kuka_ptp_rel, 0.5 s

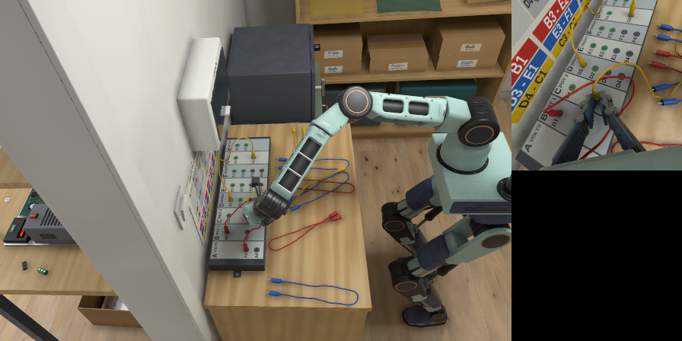R joints 3 73 54 68 88 -80 -62, 694 125 834, 34 -47 -82, -81 -58 0, 12. Torso joints 329. Base. Camera 506 942 2005, 12 -65 -75, -99 -7 -10

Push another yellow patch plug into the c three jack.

PTP_REL {A1 -0.10, A2 -0.04, A3 -0.20, A4 0.20, A5 -0.31, A6 0.05, A7 0.43}
GRIP(27.5)
